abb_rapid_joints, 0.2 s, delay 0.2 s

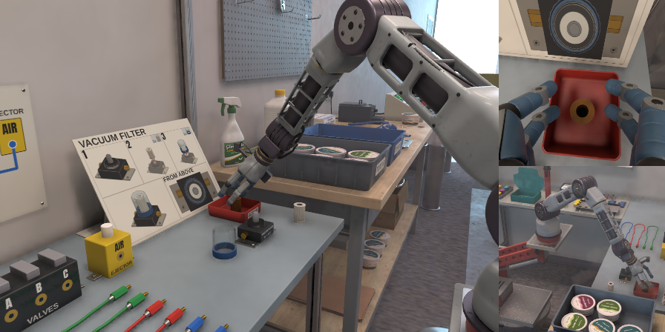R joints 31 49 88 68 24 -6, 971 -310 68, 63 6 -77, 10 -99 0, 59, tips 18 -38 147, 18 37 146, -18 38 147, -18 -38 146. Torso joints 431. Camera 387 584 451, 49 -83 -27, -86 -50 -1
MoveAbsJ [31.1,48.8,88.3,68.0,24.2,-6.3], vmax, fine, tool0;
g_MoveTo 58.8;
Set_thumb [18.1,-37.7,147.0];
Set_index [18.4,37.1,146.4];
Set_middle [-18.4,38.2,146.6];
Set_ring [-18.4,-37.9,146.4];
Set_torso [431.5];

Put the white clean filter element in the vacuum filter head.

MoveAbsJ [33.9,40.6,95.6,64.4,24.6,-2.8], vmax, fine, tool0;
g_MoveTo 59.4;
Set_thumb [18.2,-37.8,147.1];
Set_index [18.4,37.7,146.4];
Set_middle [-18.4,38.5,146.7];
Set_ring [-18.4,-38.1,146.3];
